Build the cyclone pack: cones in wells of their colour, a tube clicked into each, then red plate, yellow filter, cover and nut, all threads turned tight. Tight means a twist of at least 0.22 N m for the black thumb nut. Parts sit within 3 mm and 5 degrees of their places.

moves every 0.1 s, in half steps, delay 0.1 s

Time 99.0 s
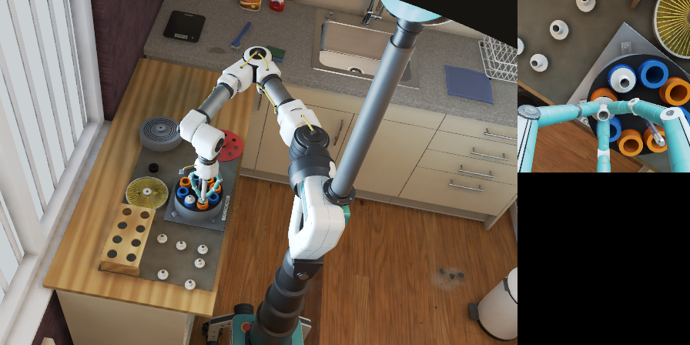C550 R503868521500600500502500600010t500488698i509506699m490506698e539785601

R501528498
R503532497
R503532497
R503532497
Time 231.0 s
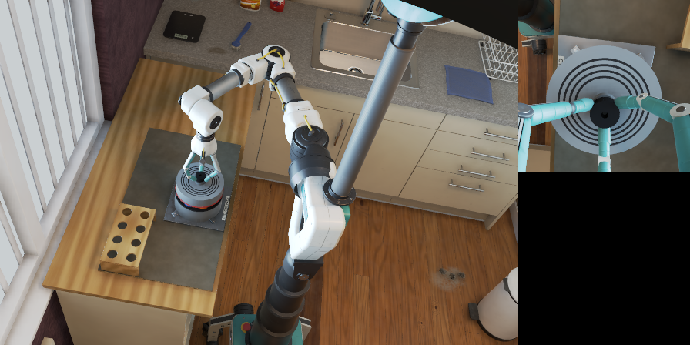C550 R500857535500600500425500566030t500479699i520510699m482511699e553785605

R503502499500652500500t500506498i488498497
R503502499500652500500
R503502499500652500500
R503502499500652500500t500508498i486498497m512492496
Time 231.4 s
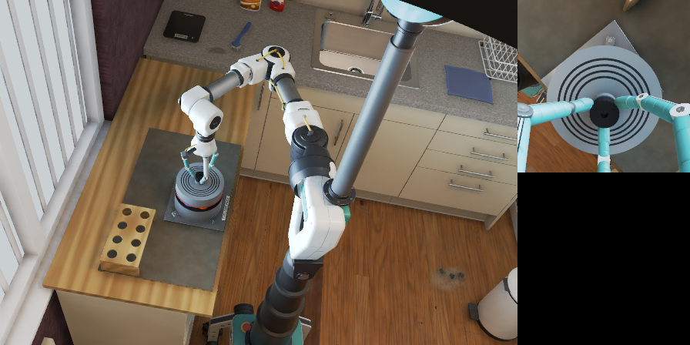C550 R499857535500600500493500600030t500479699i519510699m482510699e553785605

R503502499500652500500t500511497i482496495m515490495
R504502500500652500500t500512497i481495495m517490494
R504502500500652500500i482495495e509494503
R504500500500654500500i483495495m516491494
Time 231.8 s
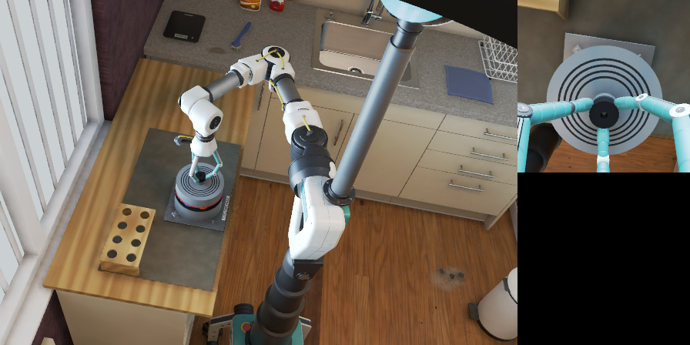C550 R499857535500600500565501576029t500479699i518510699m482510699e553785605

R504500500500654500500t500511497i484496495
R504502500500654500500i485497496m515492495
R504502500500652500500
R504500500500652500500
